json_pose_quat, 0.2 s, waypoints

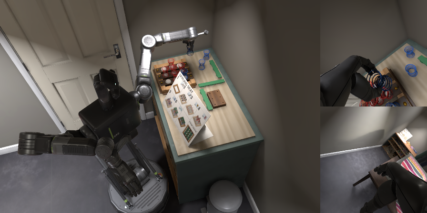R 397 -174 463, 0 0 -100, 100 0 0, 96, tips 15 -12 123, 21 106 124, 4 106 125, -13 107 122, -28 104 102. L -153 810 306, 0 0 -100, 84 -55 0, 40, tips 15 -19 124, 24 -74 125, 6 -74 125, -10 -42 56, -22 -41 51. Base. Camera 890 -346 1607, -49 38 -79, 69 72 -8
{"right": {"position": [0.397, -0.174, 0.463], "rotation": [0.001, -0.707, -0.707, 0.000], "gripper": 0.096, "thumb": [0.015, -0.012, 0.123], "index": [0.021, 0.106, 0.124], "middle": [0.004, 0.106, 0.125], "ring": [-0.013, 0.107, 0.122], "little": [-0.028, 0.104, 0.102]}, "left": {"position": [-0.153, 0.810, 0.306], "rotation": [0.001, -0.879, -0.477, -0.002], "gripper": 0.040, "thumb": [0.015, -0.019, 0.124], "index": [0.024, -0.074, 0.125], "middle": [0.006, -0.074, 0.125], "ring": [-0.010, -0.042, 0.056], "little": [-0.022, -0.041, 0.051]}, "base": [0.000, 0.000, 0.000]}

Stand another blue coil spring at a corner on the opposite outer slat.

{"right": {"position": [0.397, -0.174, 0.464]}, "left": {"position": [-0.210, 0.805, 0.281], "rotation": [0.003, -0.819, -0.574, 0.001], "gripper": 0.025, "thumb": [0.016, -0.033, 0.122], "index": [0.023, -0.068, 0.124], "middle": [0.006, -0.067, 0.123], "ring": [-0.010, -0.043, 0.056]}}
